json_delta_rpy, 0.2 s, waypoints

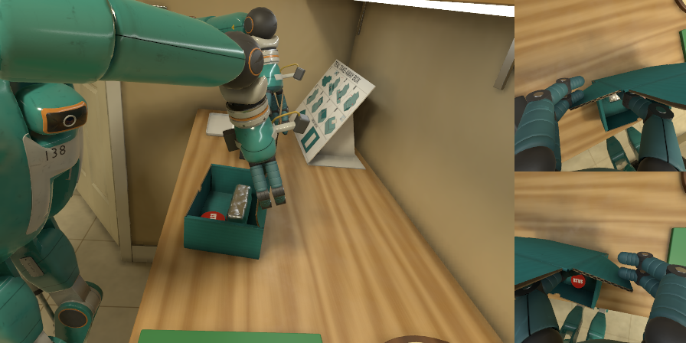R 556 -113 167, 31 24 -92, 19 -96 -18, 45, tips 0 -32 129, 12 30 131, -12 31 131. L 569 133 184, 27 -28 -92, -33 -93 18, 45, tips 0 31 145, 12 -30 147, -12 -32 147. Base. Camera 516 -632 466, 2 89 -46, 99 3 11

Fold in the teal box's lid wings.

{"right": {"position": {"x": -4.7, "y": 3.3, "z": -1.0}, "rotation": {"roll": 1.4, "pitch": 0.8, "yaw": -9.0}, "thumb": {"thumb_x": 0.0, "thumb_y": -0.3, "thumb_z": 0.9}, "index": {"index_x": 0.0, "index_y": 0.7, "index_z": -0.2}, "middle": {"middle_x": 0.0, "middle_y": -1.0, "middle_z": 0.2}}, "left": {"position": {"x": -4.7, "y": -3.2, "z": -2.0}, "rotation": {"roll": -1.0, "pitch": 1.1, "yaw": 9.0}, "grip": 0.35, "thumb": {"thumb_x": 0.0, "thumb_y": 0.7, "thumb_z": 0.0}, "index": {"index_x": 0.0, "index_y": -0.5, "index_z": 0.0}, "middle": {"middle_x": 0.0, "middle_y": 1.3, "middle_z": -1.1}}, "base": {"forward": 0.1, "left": 0.0, "turn_left": 0.0}}
